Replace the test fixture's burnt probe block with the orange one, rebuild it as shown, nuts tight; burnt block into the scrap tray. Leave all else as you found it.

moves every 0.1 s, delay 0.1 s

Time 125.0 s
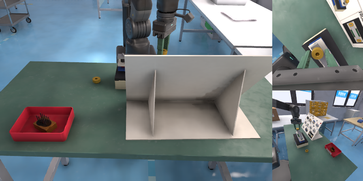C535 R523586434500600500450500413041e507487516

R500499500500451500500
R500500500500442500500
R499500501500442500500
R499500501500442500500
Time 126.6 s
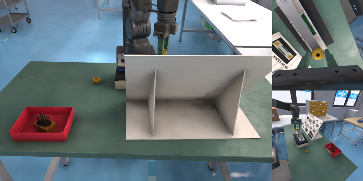C535 R524586434500600500514501599041e507487516

R500500501500441500500
R500500500500442500500
R500499500500442500500
R499499501500441500500
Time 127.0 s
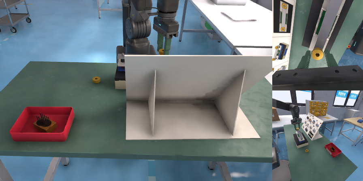C535 R524586434500600500442500582041e507487516

R499500501500441500500
R500500500500442500500
R500499500499446500481
R500499500499465499500
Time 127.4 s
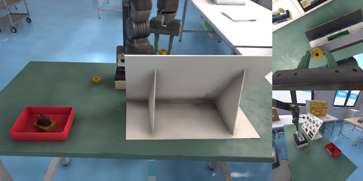C535 R524586434500600500400500504041e507487516

hold
R500500501500498500500
hold
hold
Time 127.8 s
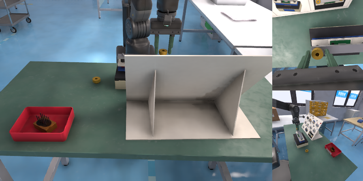C535 R524586434500600500400500499041e507487516

hold
hold
R499500500500504500500
R499500500500525500500
